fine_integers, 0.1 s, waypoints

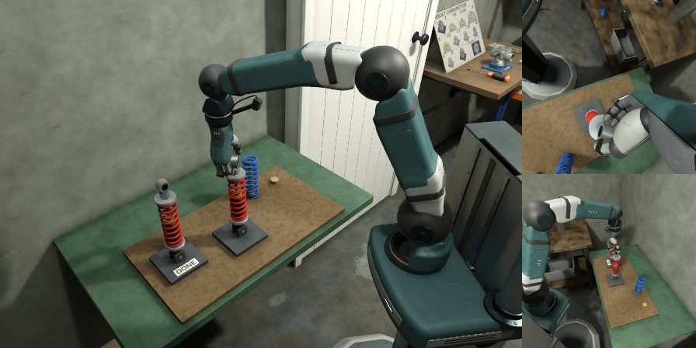R 453 -267 298, -30 -52 -80, 40 69 -60, 35, tips 15 22 125, 22 71 125, 4 71 125. Base. Camera 477 624 928, -8 -79 -60, -99 12 -2
45335,-26735,29810,-7317,-27421,9200,3474,1524,2159,12455,2164,7124,12498,391,7141,12543,0,0,0

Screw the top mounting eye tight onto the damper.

45129,-26910,29908,2578,-30267,10144,3465,1521,2185,12452,2161,7130,12496,396,7104,12525,69,0,6
